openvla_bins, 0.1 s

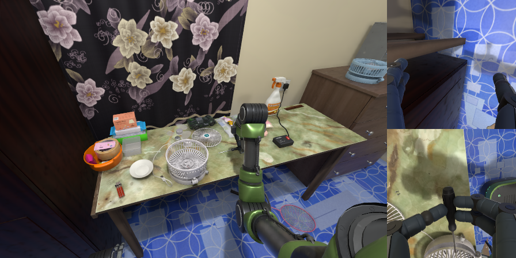R 213 88 748, 12 80 59, 22 56 -80, 8, tips 0 -14 130, 12 11 130, -12 11 130. L -318 598 725, -14 40 91, 23 90 -36, 126, tips 0 75 145, 12 -74 147, -12 -74 147. Camera 1354, 0 -80 -61

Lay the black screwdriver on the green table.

129 139 137 129 126 128 0 128 128 128 128 128 128 128 128 128 128 128 128 128 128 128 255 128 128 128 128 128 128 128 128 128
